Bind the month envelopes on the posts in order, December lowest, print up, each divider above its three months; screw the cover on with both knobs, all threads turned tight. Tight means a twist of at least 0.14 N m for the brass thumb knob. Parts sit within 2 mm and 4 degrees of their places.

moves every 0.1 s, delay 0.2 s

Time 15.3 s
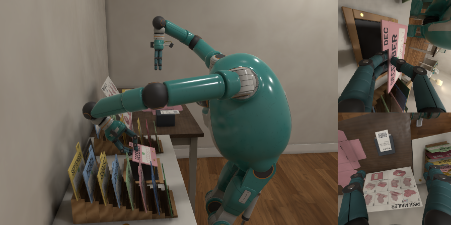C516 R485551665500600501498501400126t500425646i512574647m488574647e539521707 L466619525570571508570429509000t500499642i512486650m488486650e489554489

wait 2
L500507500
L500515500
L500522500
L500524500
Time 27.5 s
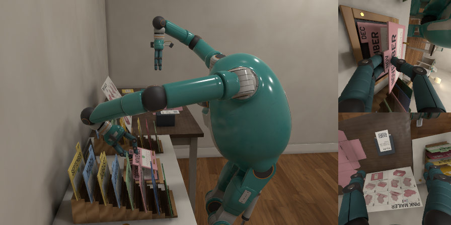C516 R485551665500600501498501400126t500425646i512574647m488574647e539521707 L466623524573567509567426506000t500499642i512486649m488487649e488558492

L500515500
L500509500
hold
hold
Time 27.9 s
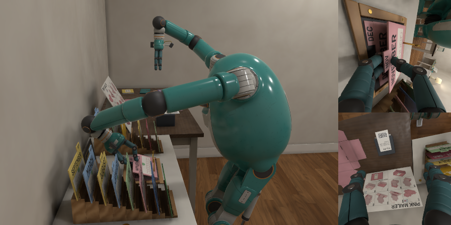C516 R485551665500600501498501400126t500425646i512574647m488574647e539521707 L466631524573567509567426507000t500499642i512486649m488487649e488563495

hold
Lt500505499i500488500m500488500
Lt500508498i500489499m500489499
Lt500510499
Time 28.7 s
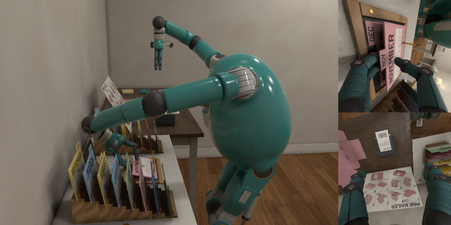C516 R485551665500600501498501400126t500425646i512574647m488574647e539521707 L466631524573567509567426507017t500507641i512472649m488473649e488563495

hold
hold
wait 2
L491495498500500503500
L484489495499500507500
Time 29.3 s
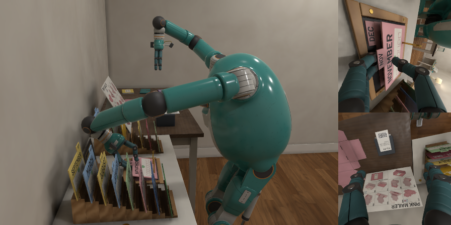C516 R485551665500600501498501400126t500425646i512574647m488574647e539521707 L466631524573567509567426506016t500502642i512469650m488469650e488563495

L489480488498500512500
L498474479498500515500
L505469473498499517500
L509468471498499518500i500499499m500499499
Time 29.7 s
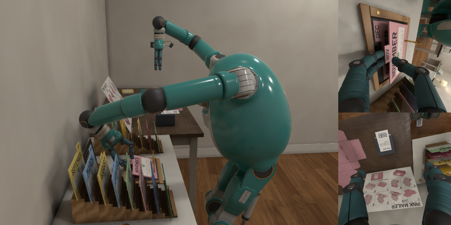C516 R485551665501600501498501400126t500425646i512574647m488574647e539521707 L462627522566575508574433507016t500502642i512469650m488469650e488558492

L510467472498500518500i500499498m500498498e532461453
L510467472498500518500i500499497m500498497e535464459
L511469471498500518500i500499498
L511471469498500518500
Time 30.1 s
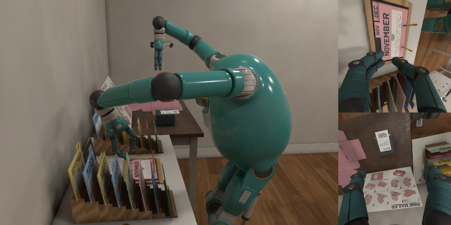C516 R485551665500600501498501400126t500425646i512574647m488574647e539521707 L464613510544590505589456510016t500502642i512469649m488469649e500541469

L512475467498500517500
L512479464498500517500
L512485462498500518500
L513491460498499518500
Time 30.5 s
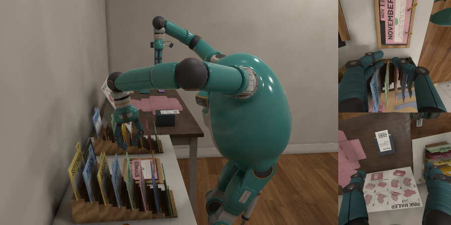C516 R485551665500600501498501400126t500425646i512574647m488574647e539521707 L468601496518598502598482511017t500502642i512468647m488468647e519530453

L513496459498499518500
L513500459498500517500
L513506458498500515500
L513510459498500513500
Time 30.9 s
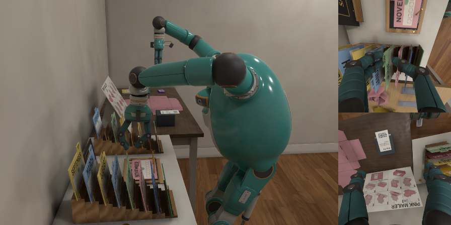C516 R485551665500600501498501400126t500425646i512574647m488574647e539521707 L473597479490599499599510512017t500502642i512468647m488468647e543525443

L510510466499500508500
L507509475500500503500
L503506487
L501503496
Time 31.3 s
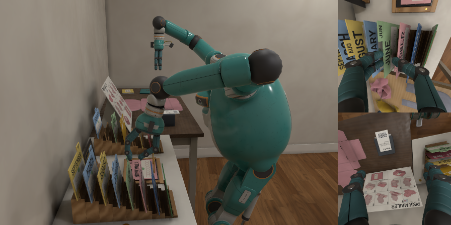C516 R485551665500600501498501400126t500425646i512574647m488574647e539521707 L479600462471596497595529511017t500502642i512468647m488468647e563523441

hold
L500500500
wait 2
L501507501
L503514501
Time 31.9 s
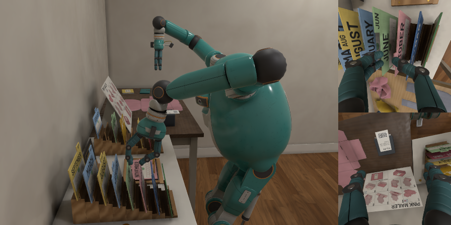C516 R485551665500600501498501400126t500425646i512574647m488574647e539521707 L480601458471596497595529511017t500502642i512468647m488468647e565522441

L504519501500500499500
L504520501
L504519501
L503515501
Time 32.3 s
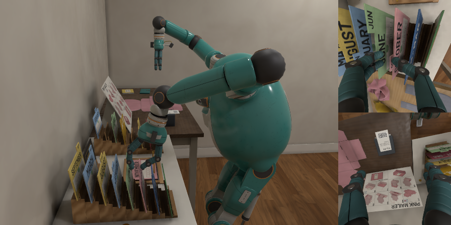C516 R485551665500600501498501400126t500425646i512574647m488574647e539521707 L481607459472596497595529511017t500502642i512468647m488468647e564523441

L501509500
L501503500
hold
hold
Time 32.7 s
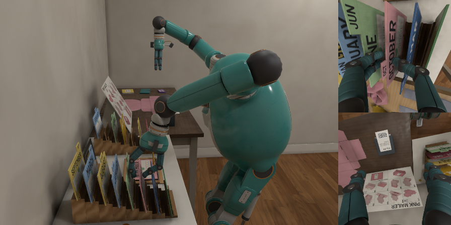C516 R485551665500600501498501400126t500425646i512574647m488574647e539521707 L482613459472596497595528511017t500502642i512468647m488468647e562524441

hold
Lt500495497i500509500m500510500
Li500510502m500510502
Li500510502m500510502
Li500511501m500511501
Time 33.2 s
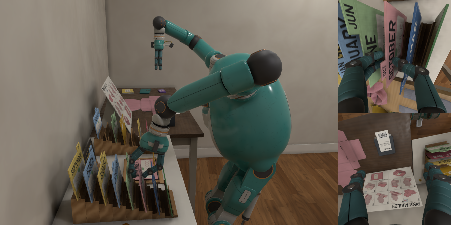C516 R485551665500600501498501400126t500425646i512574647m488574647e539521707 L482613459472596497595528511015t500501641i512469647m488469647e562523441

Li500514499m500513499
Li500513498m500513498
Li500514497m500514497
Lt500498499i500517494m500516495
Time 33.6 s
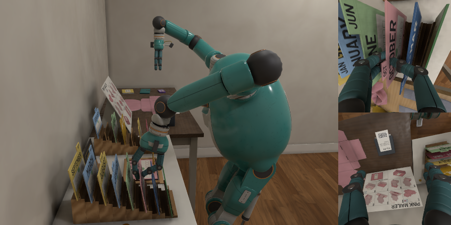C516 R485551665500600501498501400126t500425646i512574647m488574647e539521707 L482613459472596497595528511000t500498639i512482649m488482649e562523441

Lt500496499i500517493m500516494
Lt500494499
Lt500492499i500515494
Lt500489498
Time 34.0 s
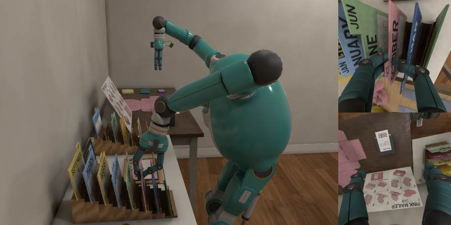C516 R485551665500600501498501400126t500425646i512574647m488574647e539521707 L482613459471596497595529511000t500501640i512488648m488488648e562523441

L500500500
L499492500
L496480502e504502500
L493468510
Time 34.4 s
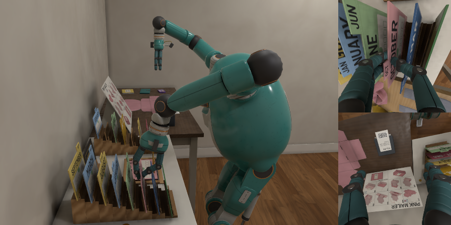C516 R485551665501600501498501400126t500425646i512574647m488574647e539521707 L482612459472596497595528511000t500499642i512486650m488486649e562523441

L490463520500500498500
L489465527500500493500
L488471532501500487500
L487480534502500484500
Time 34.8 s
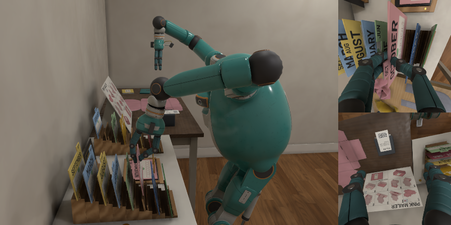C516 R485551665500600501498501400126t500425646i512574647m488574647e539521707 L478598465474596497596526511000t500498642i512486650m488486649e563524441

L486487536502500482500
L486493537502500482500e444502517
L486498537502500482500
L486501537502500482500
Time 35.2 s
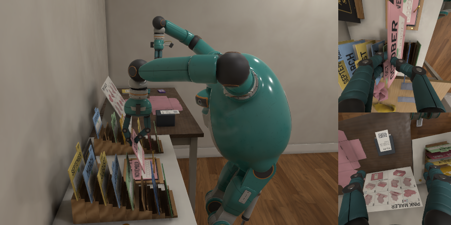C516 R485551665500600501498501400126t500425646i512574647m488574647e538521707 L473590480498600500599502512000t500498642i512486650m488486649e542525443

L486504537502500482500
L486505537502500482500
L487507536502500482500
L487512535502500482500
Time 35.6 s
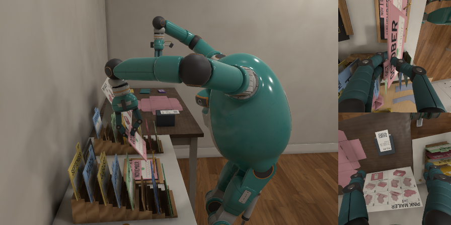C516 R485551665500600501498501400126t500425646i512574647m488574647e539521707 L467591496525597503596474512000t500498642i512486650m488486649e519527454

L488517533502500483500e462516541
L489525528501500483500
L491531522501500483500
L493537515502500483500
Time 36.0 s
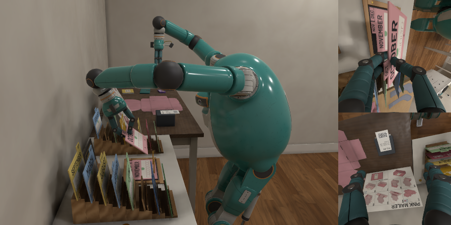C516 R485551665500600501498501400126t500425646i512574647m488574647e539521707 L462596511550586506586449511000t500498642i512486650m488486649e500534471

L495538510502499485500
L498533506501499490500
L499525503
L499514500500500500500
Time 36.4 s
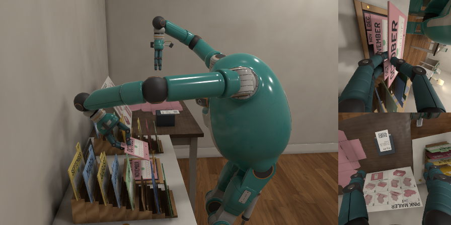C516 R485551665500600501498501400126t500425646i512574647m488574647e539521707 L460612518570571508571430509000t500498642i512486650m488486649e489549489

hold
hold
hold
hold
L504494501500500499500
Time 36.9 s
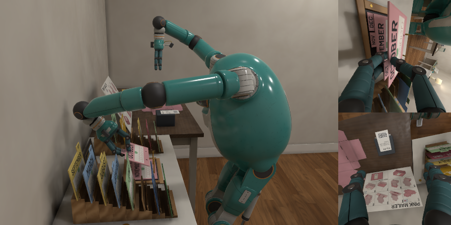C516 R485551665500600501498501400126t500425646i512574647m488574647e539521707 L460617518571570508570429509000t500498642i512486650m488486649e488555493

L508490501500500498500
L512493501501500498500
L513498502
L512501501500500499500
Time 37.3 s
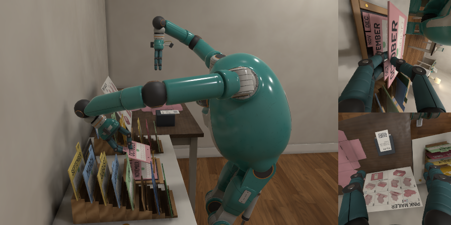C516 R485551665500600501498501400126t500425646i512574647m488574647e539521707 L462614518572569508569428509000t500498642i512486650m488486649e488553491

L509502501500500499500
L505504501
L502506501
L500507500
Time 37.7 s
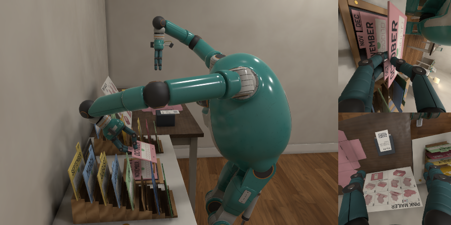C516 R485551665500600501498501400126t500425646i512574647m488574647e539521707 L467615519573568509568427509000t500498642i512486650m488486649e490553486

L499507500
L499508500
L499508500
L500505499
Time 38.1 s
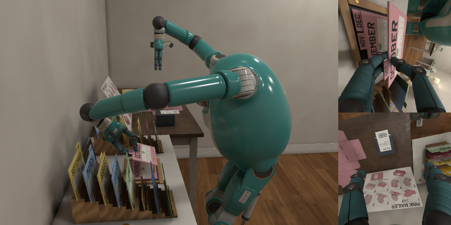C516 R485551665500600501498501400126t500425646i512574647m488574647e539521707 L467618519573568509567427509000t500498642i512486650m488486649e490554487

hold
hold
hold
hold
L500511500
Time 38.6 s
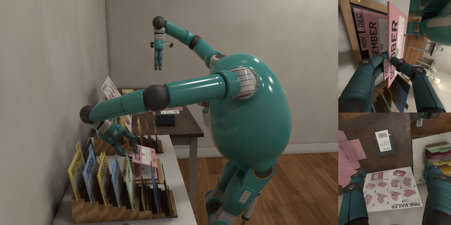C516 R485551665500600501498501400126t500425646i512574647m488574647e539521707 L467619519573568509568427509000t500498642i512486650m488486649e490555487

L500522500
L500527500
L499523501
L500514501
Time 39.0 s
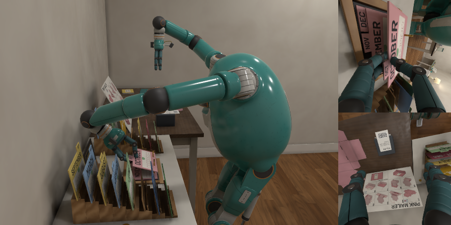C516 R485551665500600501498501400126t500425646i512574647m488574647e539521707 L467625519573568509567427509000t500498642i512486650m488486649e490558488

hold
hold
hold
L499500500t500506499i500487501m500487501
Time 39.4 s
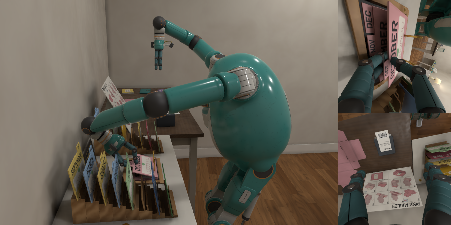C516 R485551665500600501498501400126t500425646i512574647m488574647e539521707 L467630519573568508568427509000t500498642i512486650m488486649e490562491

Lt500509498i500489500m500489500
Lt500509497i500490499m500490499
Lt500504499i500487499m500487499
Lt500498501i500492500m500492500
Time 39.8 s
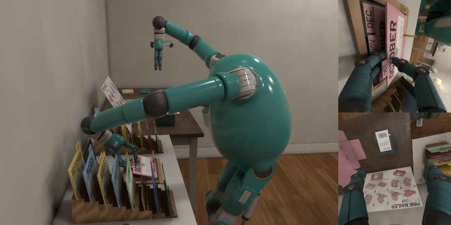C516 R485551665500600501498501400126t500425646i512574647m488574647e539521707 L467630519573568508568427509009t500504641i512477650m488477650e490562491

Lt500496502i500496501m500496501
hold
Li500502501m500502501
Lt500499500
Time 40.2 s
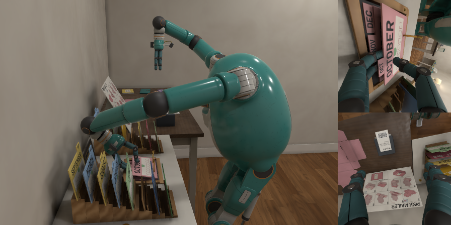C516 R485551665500600501498501400126t500425646i512574647m488574647e539521707 L467630519573568508568427509018t500504641i512469650m488469650e489562491

Li500501500m500501500
hold
hold
L492496500500500503500
L484490501499500506500
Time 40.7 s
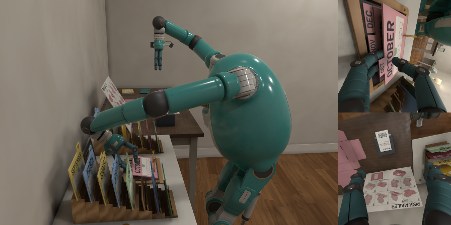C516 R485551665500600501498501400126t500425646i512574647m488574647e539521707 L467630519573568508568427509015t500502642i512470650m488470650e489562491

L488481510499500511500e499475492
L497475519498500516500
L504471523498500518500
L507470526498500518500
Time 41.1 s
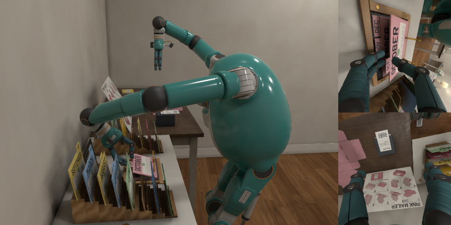C516 R485551665501600501498501400126t500425646i512574647m488574647e539521707 L462625522564577507576436510015t500502642i512470650m488470650e489557490

L508470527498500518500i500498498m500499498
L508471527499500517500i500498497m500498497
L509473528499500517500i500497497
L509475529498500518500m500498498
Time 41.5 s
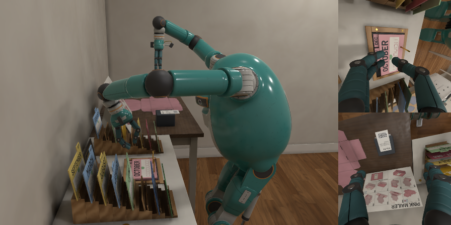C516 R485551665500600501498501400126t500425646i512574647m488574647e539521707 L464613533540592504591460511015t500502642i512470649m488470649e492542481

L510478531498500518500m500498499
L510482533499500517500e500478509
L510487535499500517500
L510492537498500518500
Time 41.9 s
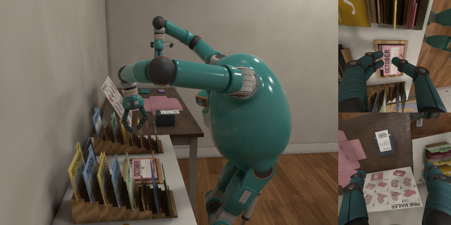C516 R485551665500600501498501400126t500425646i512574647m488574647e539521707 L467602546514599501598486512017t500502642i512468647m488468647e494532480

L511497538498500518500
L511501538499500517500
L511506538499500515500
L510510537499500513500
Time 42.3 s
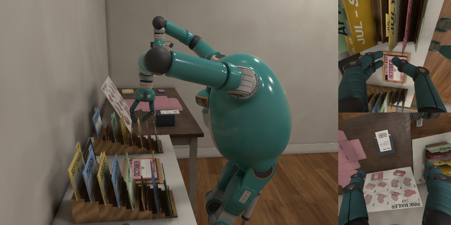C516 R485551665501600501498501400126t500425646i512574647m488574647e539521707 L471599562487599498598513511018t500502642i512467647m488467647e491525490

L508511531499500508500e493500538
L505510523500499503500
L502505512
L501502503
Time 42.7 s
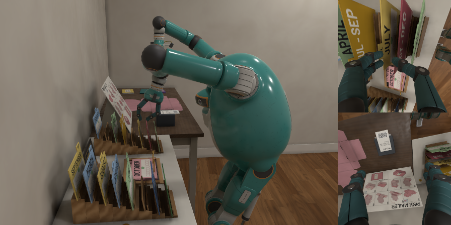C516 R485551665500600501498501400126t500425646i512574647m488574647e539521707 L474603577471596496595529511018t500502642i512467647m488467647e487524507

hold
hold
hold
L502507500
L503514500
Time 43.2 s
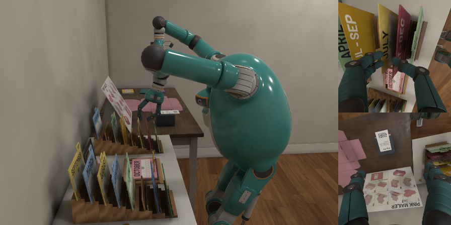C516 R485551665500600501498501400126t500425646i512574647m488574647e539521707 L474604579471596496595529512018t500502642i512467647m488467647e487525510

L504519501
L504520501500501500500
L503518501
L503515500
